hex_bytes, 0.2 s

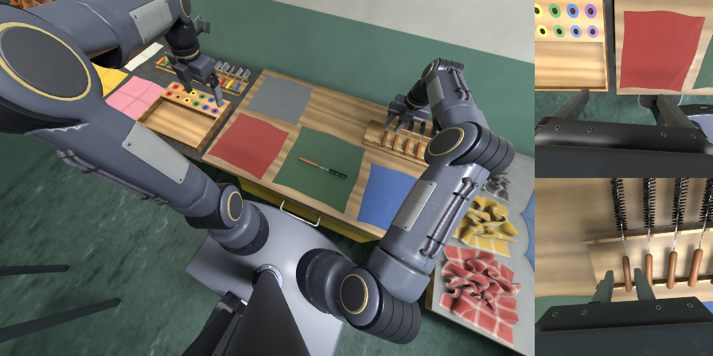R 484 572 470, 0 100 0, 90 0 -44, 32. L -196 410 458, 0 100 0, 87 0 -50, 110. Base. Head 30 66. Camera 1464, 0 92 40, 100 0 0

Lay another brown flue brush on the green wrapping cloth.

8378288F08038097DBB57800800800800800800000800800800800800
